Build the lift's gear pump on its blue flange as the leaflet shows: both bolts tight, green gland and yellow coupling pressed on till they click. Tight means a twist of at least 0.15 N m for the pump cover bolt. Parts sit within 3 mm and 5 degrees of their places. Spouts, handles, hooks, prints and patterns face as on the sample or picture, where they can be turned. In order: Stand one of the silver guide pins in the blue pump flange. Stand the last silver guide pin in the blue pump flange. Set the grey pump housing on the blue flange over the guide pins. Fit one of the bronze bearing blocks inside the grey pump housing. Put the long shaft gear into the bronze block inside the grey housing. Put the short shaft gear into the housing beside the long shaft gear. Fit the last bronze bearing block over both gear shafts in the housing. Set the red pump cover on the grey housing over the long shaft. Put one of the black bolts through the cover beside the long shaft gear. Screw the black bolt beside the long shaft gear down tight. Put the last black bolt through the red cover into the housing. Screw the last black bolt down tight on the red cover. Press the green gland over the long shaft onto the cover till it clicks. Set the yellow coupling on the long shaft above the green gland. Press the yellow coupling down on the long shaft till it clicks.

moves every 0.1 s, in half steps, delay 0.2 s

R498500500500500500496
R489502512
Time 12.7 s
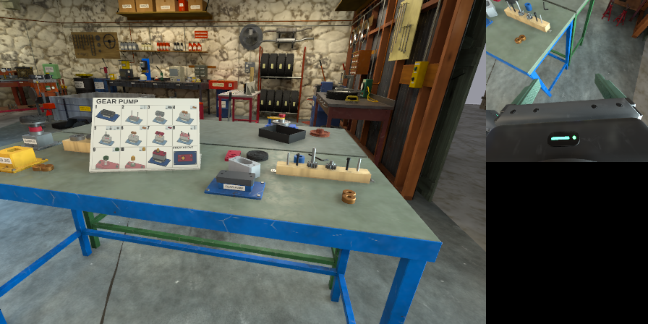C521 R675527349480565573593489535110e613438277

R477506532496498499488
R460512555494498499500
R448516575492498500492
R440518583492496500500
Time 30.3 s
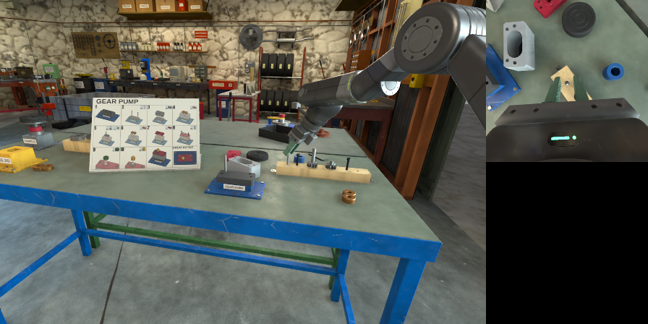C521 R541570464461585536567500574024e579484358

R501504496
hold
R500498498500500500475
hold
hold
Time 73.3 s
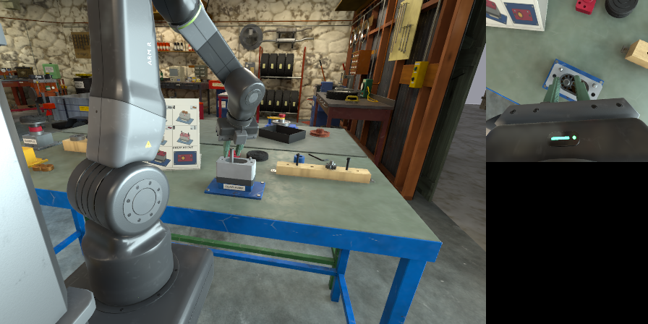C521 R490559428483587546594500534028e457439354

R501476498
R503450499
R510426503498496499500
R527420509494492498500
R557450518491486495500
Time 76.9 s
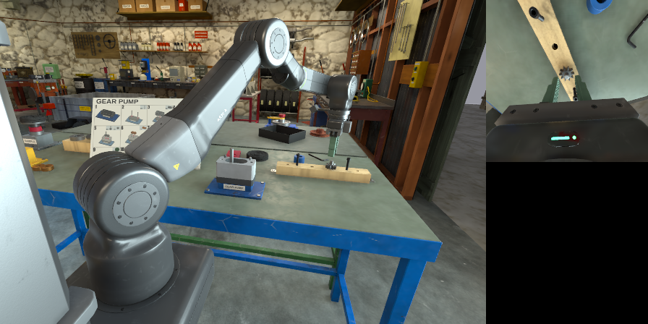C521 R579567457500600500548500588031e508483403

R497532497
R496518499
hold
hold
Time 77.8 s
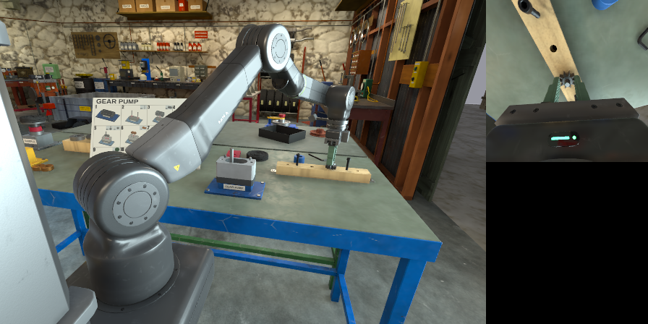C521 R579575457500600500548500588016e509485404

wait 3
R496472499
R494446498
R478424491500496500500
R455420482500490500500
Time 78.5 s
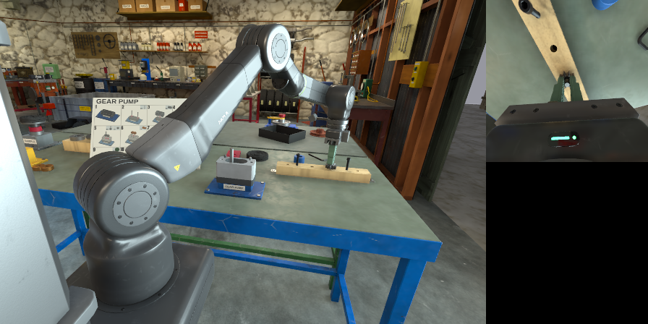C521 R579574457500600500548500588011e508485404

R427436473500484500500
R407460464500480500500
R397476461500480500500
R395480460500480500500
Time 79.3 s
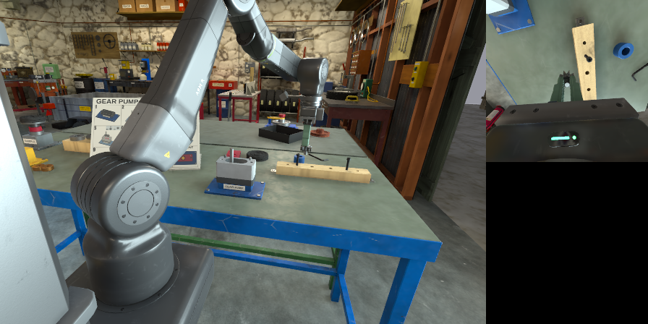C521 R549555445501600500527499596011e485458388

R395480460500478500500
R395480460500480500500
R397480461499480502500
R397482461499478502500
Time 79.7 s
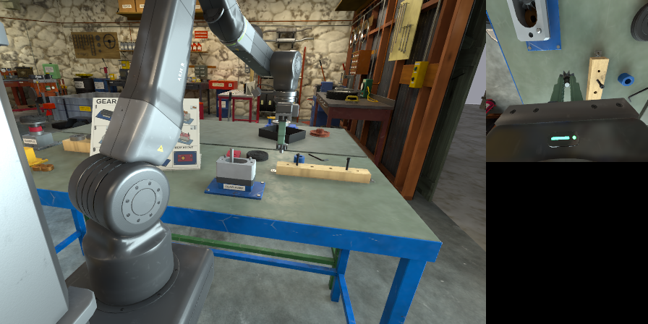C521 R527551437500600501511499599011e471448377

R401488462500478500500
R410498465500482500500
R440514477499488502500
R472528489
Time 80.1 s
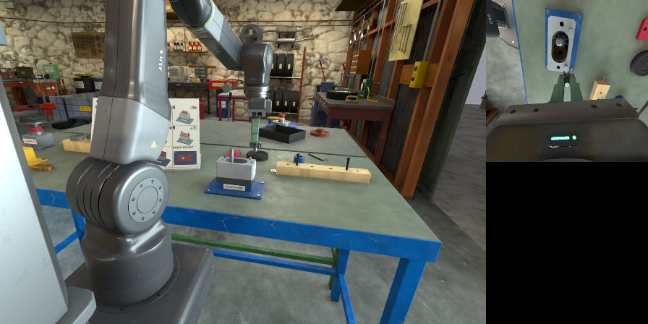C521 R505548429500600501495499600011e459441364

R492522498
R499508497
hold
hold
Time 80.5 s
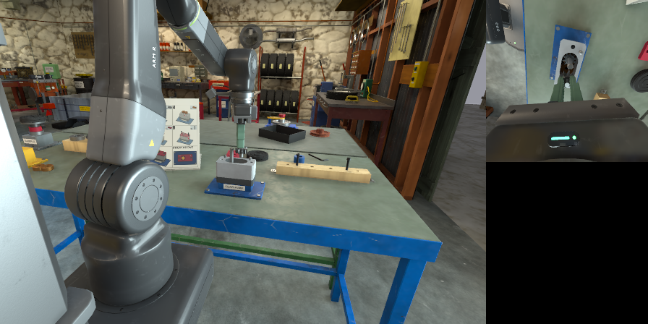C521 R497552426500600500490500599011e456441361

R500498500
hold
R500500500
R502500501
hold
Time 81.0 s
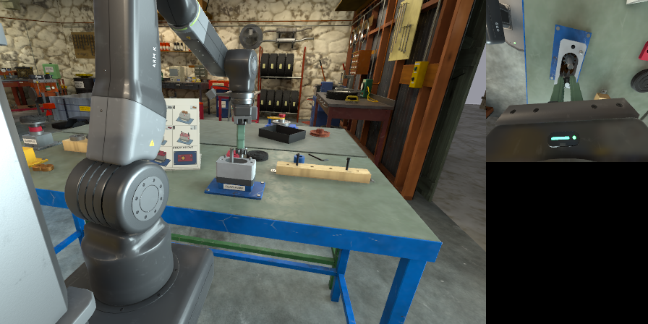C521 R497553426500600500490500599011e456441361

R500498500
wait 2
R494510498501498498500
R490522499
R492526499
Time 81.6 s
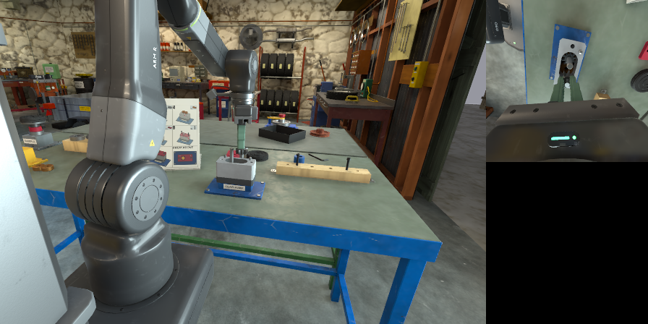C521 R497553426500600500490500599011e457441362

R496522499
R499518497
R501516498500504500500
R503512499500516500500
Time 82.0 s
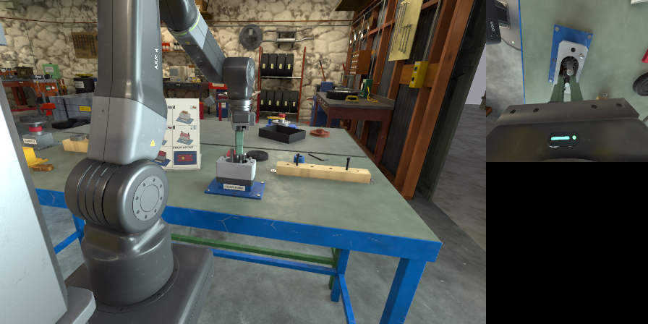C521 R496558426500600500489500599011e457441364

R503508499500530500500
R503508499500538500500
R504508499500536500500
R503508499500522500500
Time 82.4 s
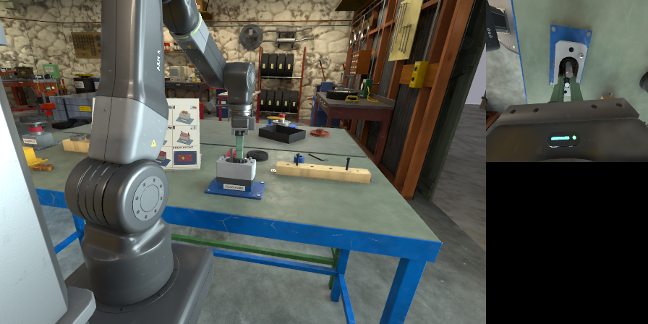C521 R496561426500600500501500600011e458442366

R500510500
R498514499
R499516497
R499518497
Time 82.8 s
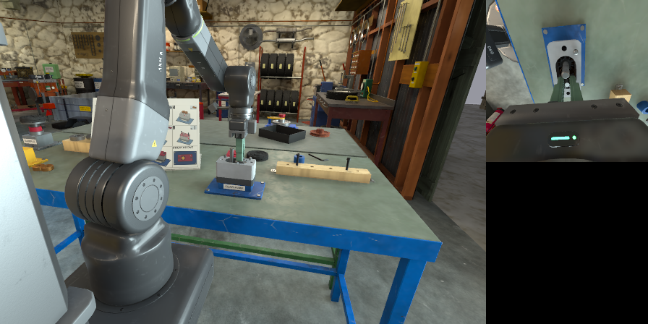C521 R497563426500600500518500598011e459443368

R498518499
R500510500
hold
hold
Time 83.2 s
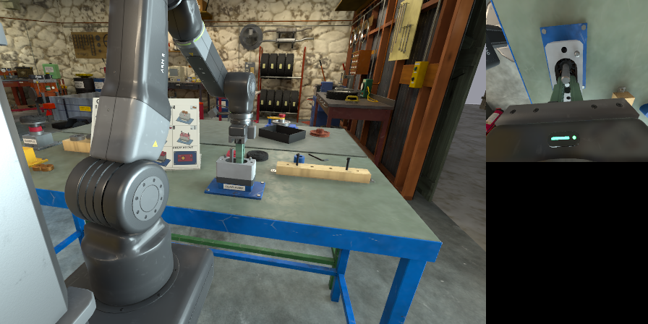C521 R497567426500600500518500598011e460444371

R499502497500500500510
R499502497500500500505
hold
hold
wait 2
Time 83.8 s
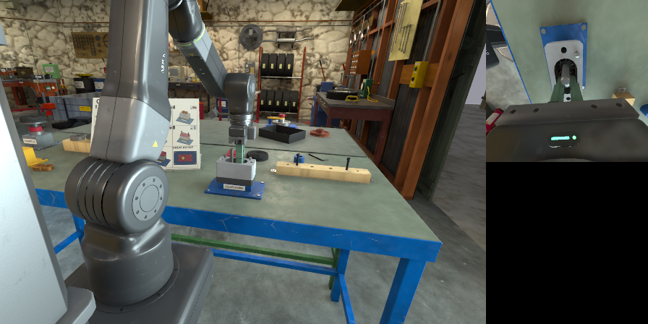C521 R497567426500600500518500598015e460444371

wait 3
R500474500
R500446500
R498418499
R492406498
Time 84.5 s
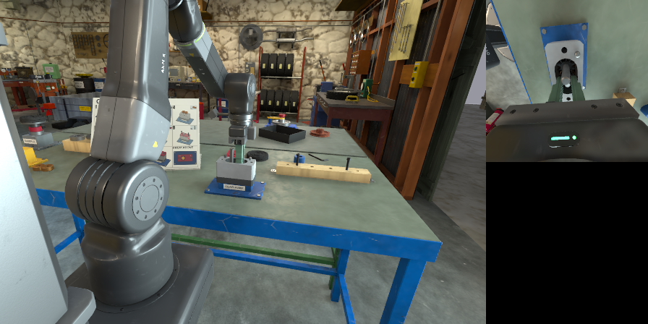C521 R497566426500600500518500598016e459443370

R467412504
R438434510500500500504
R412470514500498500500
R396502515500498500507
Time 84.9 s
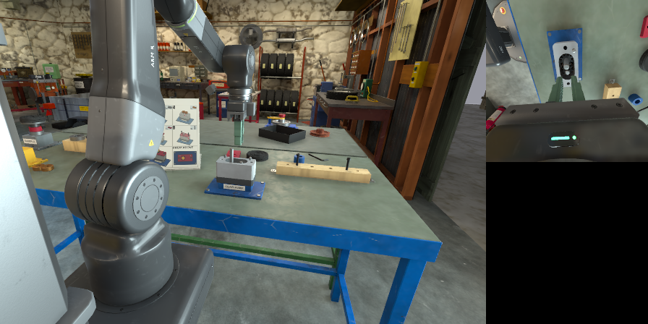C521 R494548426500600500518500598016e454440358

R390518515
R390520517499498502503
R391518518499496502500
R391520518499496502503
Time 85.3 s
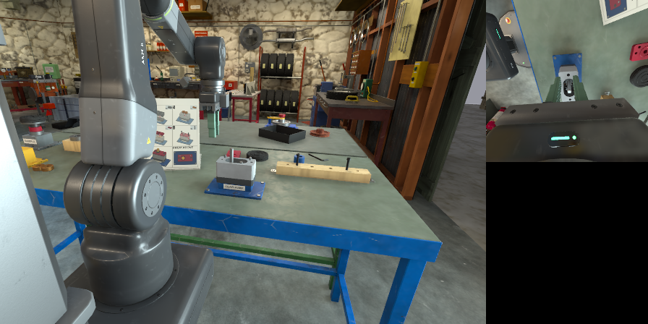C521 R473546430501600500517500599023e449439354

R390520515
R390520515502498501503
R390520517502498501500
R391520518499498502503
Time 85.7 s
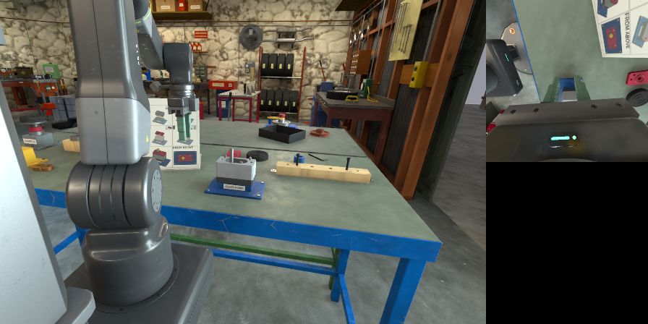C521 R450550433501600499515500599029e445440357

R391520518499498502500
R391520518
R390518517501498503500
R391518518501496503505
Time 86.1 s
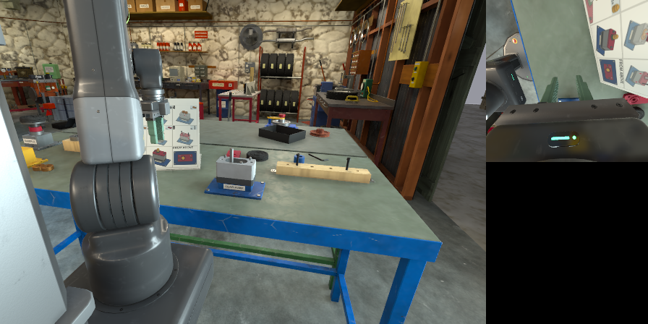C521 R427554437501600500513500599035e439441363

R392520516
R392520516499498502503
R391520518499498502500
R393520518499498502503
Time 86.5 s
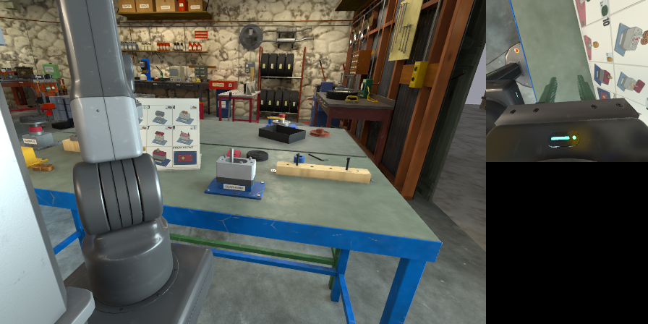C521 R403557441501600500511500599040e428444370

R394518517
R392518516502498501503
R392518516502496501500
R395518515501496503503
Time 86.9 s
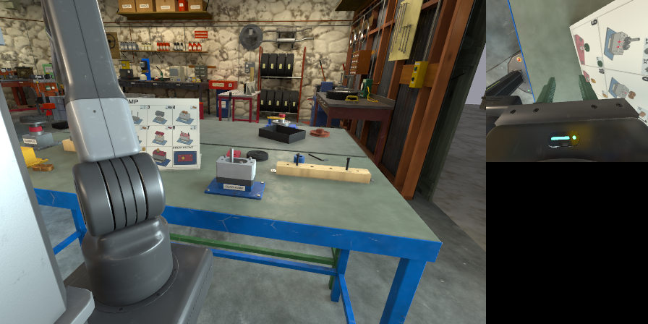C521 R380562445501600499510501599046e416450377

R396516515
R394516517499498502500
R392518516
R394518517500498500505
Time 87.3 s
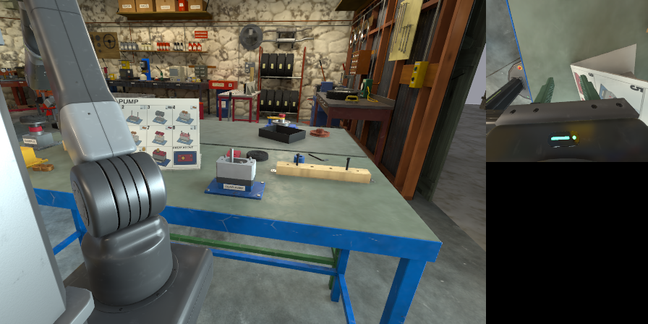C521 R357566448500600500508500600052e402459383

R394516517
R395518515501498503503
R401524515501498503500
R412528512
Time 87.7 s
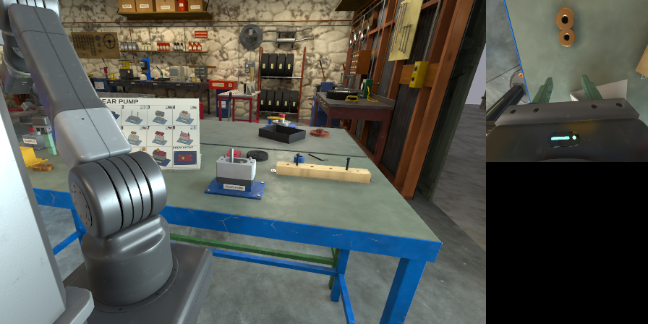C521 R333570452501600500507500600057e387472388

R445534508
R476536503
R496522501
hold
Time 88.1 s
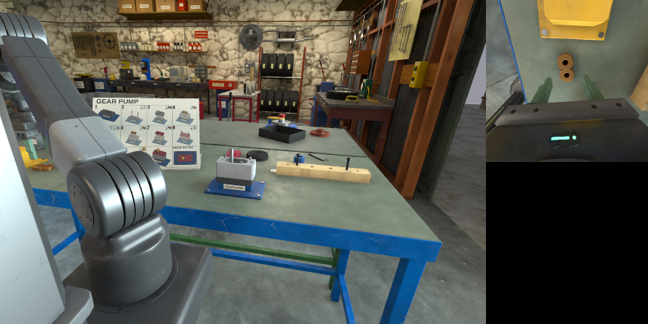C521 R315576455501600500506500600060e375486391

R501498498500498500500
hold
R503500499
R503502499
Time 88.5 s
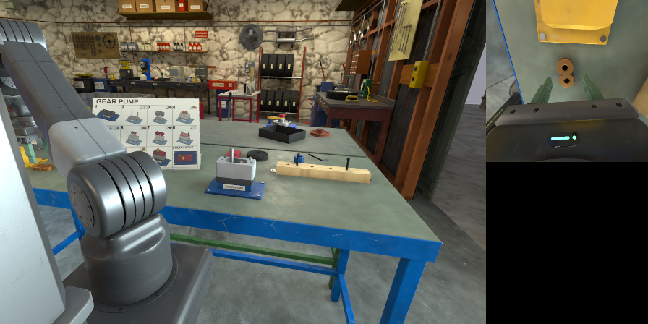C521 R314579455500600500505500600060e374488392

R501512496
R499526496
R499532496500498500500
R499526497
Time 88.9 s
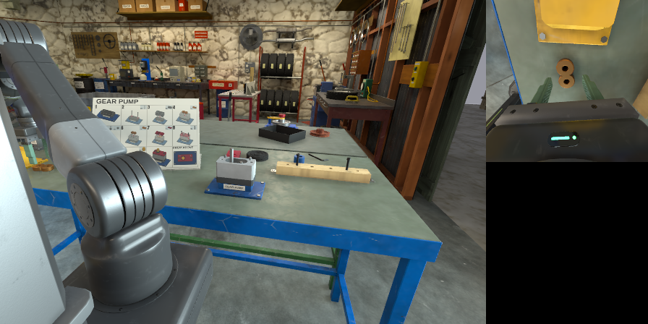C521 R314580455500600500505500600060e374488392

R501514498
hold
hold
R503498499502500501464
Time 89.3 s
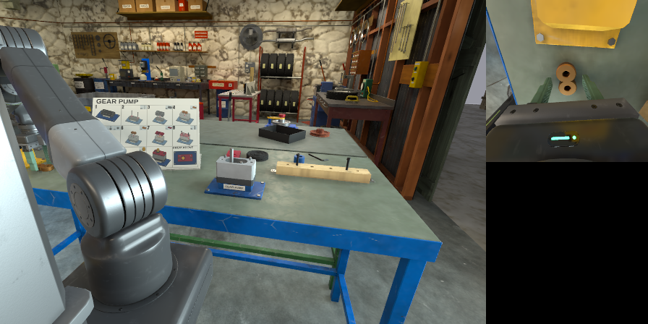C521 R314586455501600500504500600060e372491393

hold
hold
hold
hold
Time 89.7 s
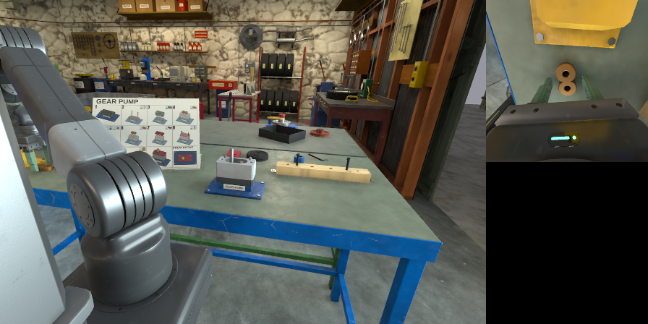C521 R314586455500600500504500600060e373490393

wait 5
R503496497
hold
R503496497
hold
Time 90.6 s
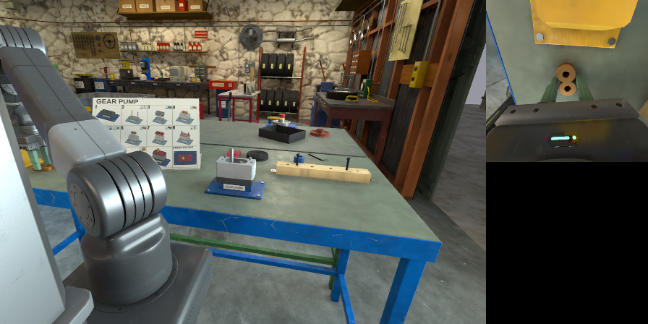C521 R314586455500600500504500600035e373490393

hold
R503472497
R509448497
R533432494499500502500
R564432489
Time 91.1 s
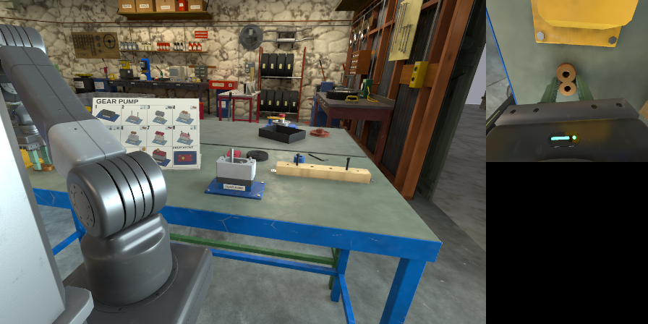C521 R314585454501600500504500600035e373489392

R589446484500502500500
R602466482
R607480482500504500500
R609480482
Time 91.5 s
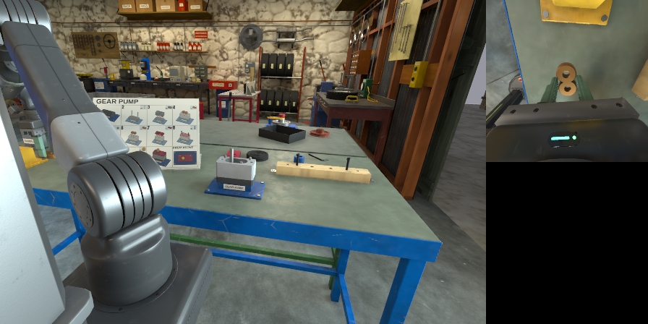C521 R326572453500600500504500600035e383476389

R609478480499502497500
R607478480499502497500
R607478482
R609478482500502500500
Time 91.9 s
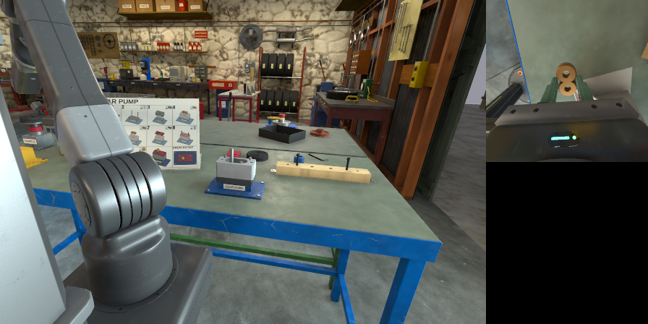C521 R349568449500600500506500600035e397462384

R609478482500504500500
R609480482
R607480482501502498500
R607480482501502498500
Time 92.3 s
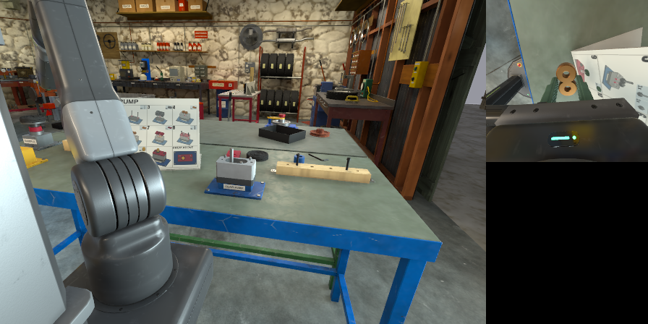C521 R372564445499600500508500600035e411453379

R609478482500504500500
R609478482
R609478482
R607480482501502498500
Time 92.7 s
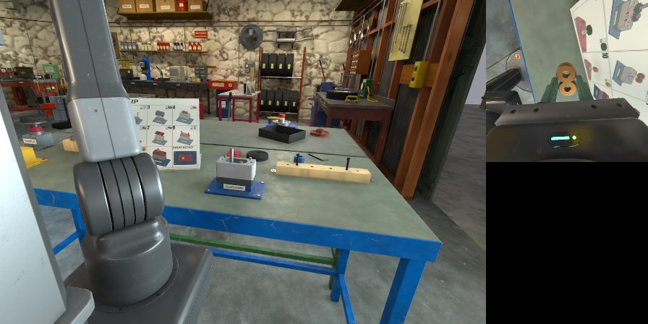C521 R395560442500600500510500599035e424446373

R607480482
R608478484501504498500
R608478484
R609480482500502500500
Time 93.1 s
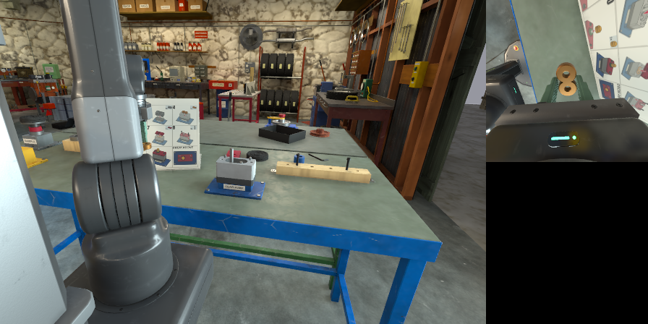C521 R417557438500600500512500599035e435442366

R609480482500502500500
R608480484
R606478483499502497500
R606480483499504497500
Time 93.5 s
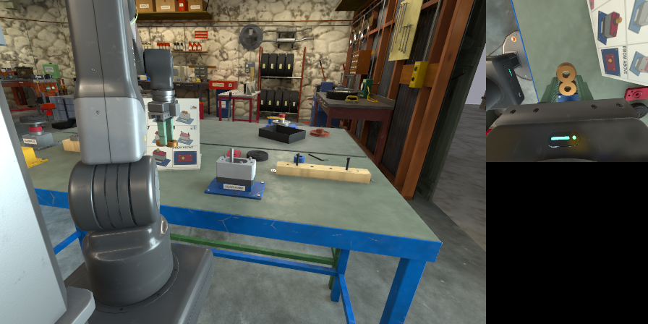C521 R441553434499600500514500599035e443440359

R608480484
R608480484500502500500
R608478484500502500500
R608480484501502498500
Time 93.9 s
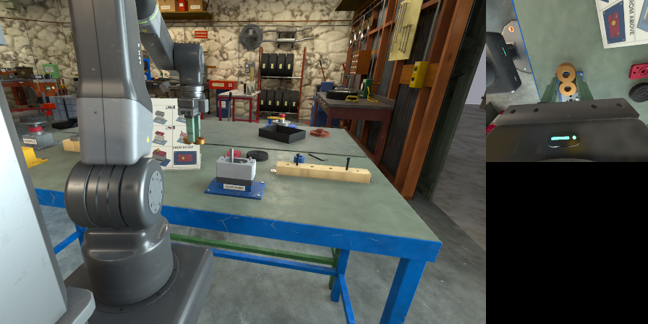C521 R463549431500600500516500599035e448439355

R604486485501502498500
R592496487499502497500
R561514492499502497500
R530528497
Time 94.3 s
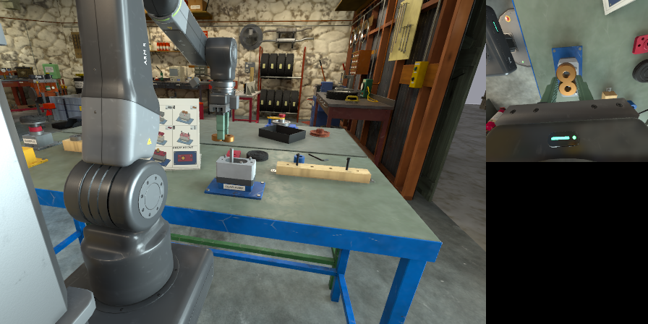C521 R486545427499600501517500598035e452439355

R509522499
hold
hold
hold
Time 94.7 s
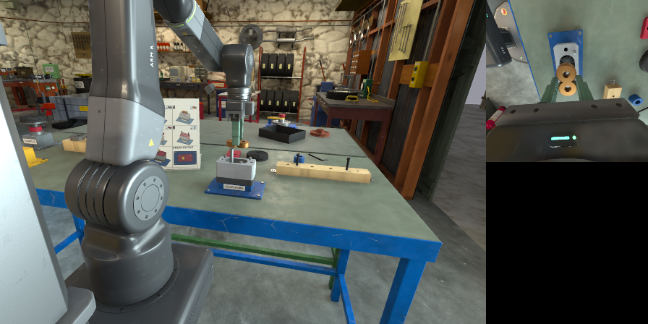C521 R495550426500600500518500598035e455440359

hold
hold
R497498501
hold
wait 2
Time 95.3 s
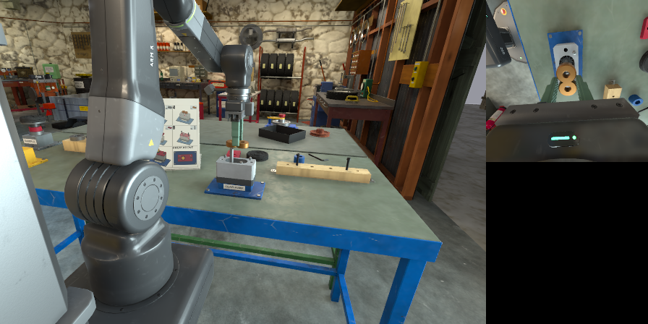C521 R494550426500600500518500598035e455440359

R498506499
R496514501499502502500
R496520499
R498524499
R501534498
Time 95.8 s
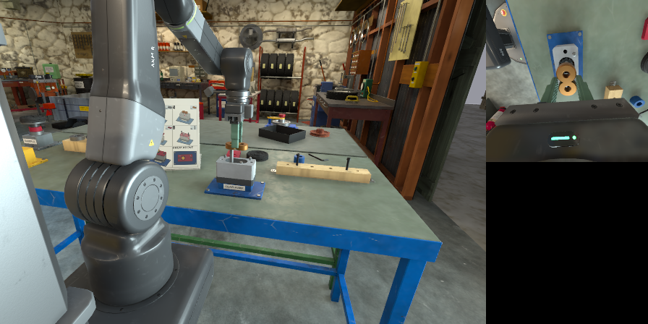C521 R494552427500600500519500598035e455440361

R500540500
R499534497
R498524499
R499518497
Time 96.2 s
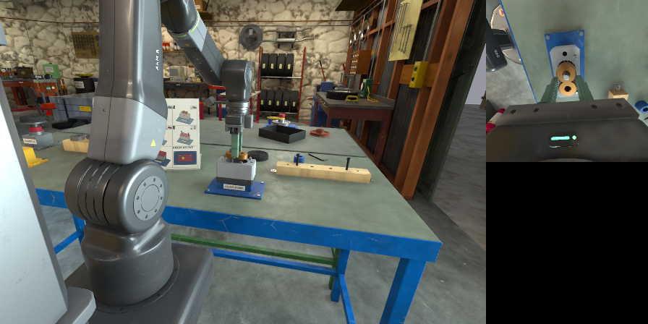C521 R494560427499600499519501598035e457442365

R501514498
R501506498
hold
hold
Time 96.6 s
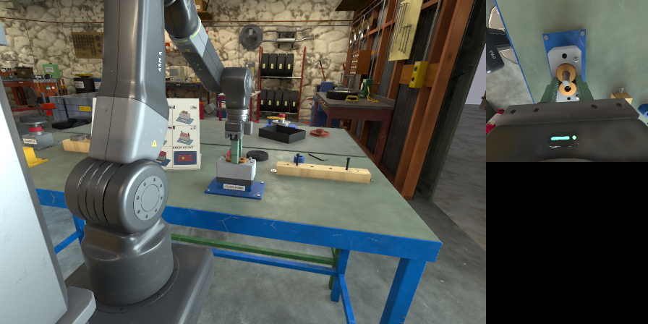C521 R494564427499600500519500598035e458443369

R498500499500500500512
hold
hold
hold
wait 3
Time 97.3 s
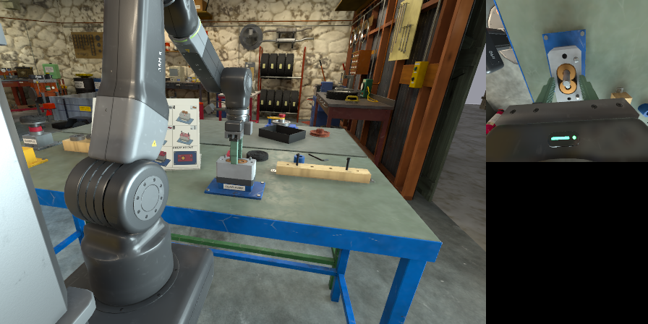C521 R494564427500600500519500598047e458443369

hold
R501476498
R500450500
R499422502500496500500
R498412514500490500506
R496440547500470500500
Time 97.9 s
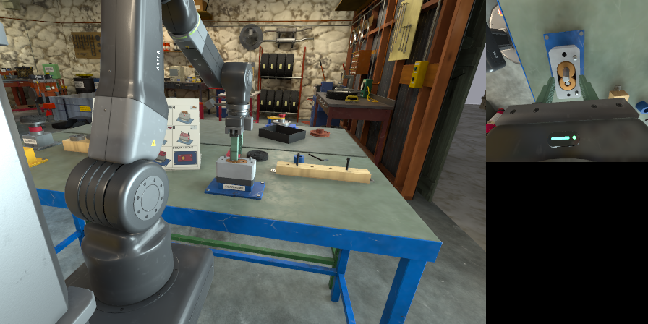C521 R494559427500600500519500598047e457442365

R493482582500448500512
R491518602500438500500
R492534604500436500505
R492542603500436500500
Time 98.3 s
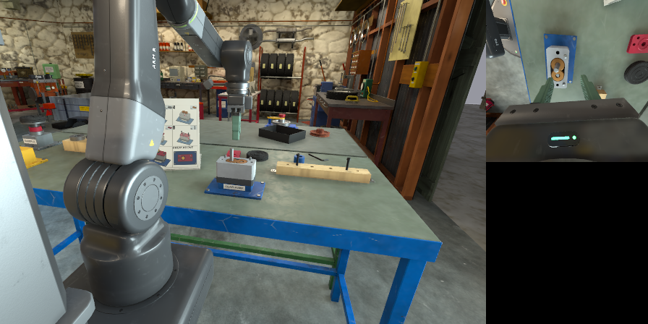C521 R493547436500600500497500600060e456442366

R491542602502436501505
R491540602502436501500
R491540600503436499505
R491540600503436499500
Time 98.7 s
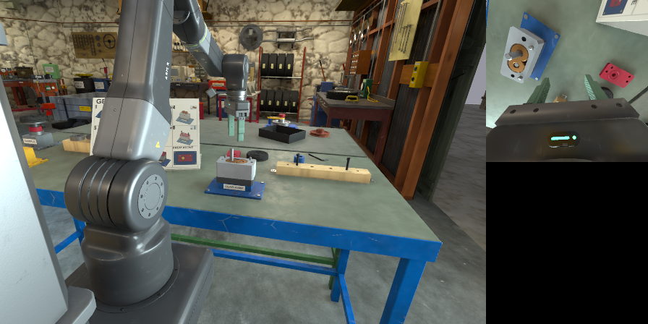C521 R491555459500600499452500588070e459449386

R491538600502436501506
R493540601500436500500
R494542599500438500504
R491544594502442501500
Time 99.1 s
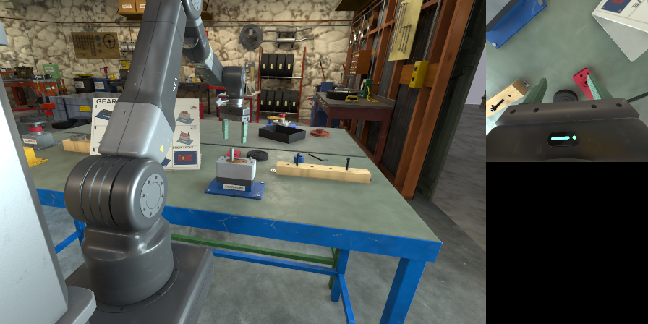C521 R490563481500600500417500556081e460461405

R492546579502448501500
R495546549503466499500
R499540523503486499500
R501522504
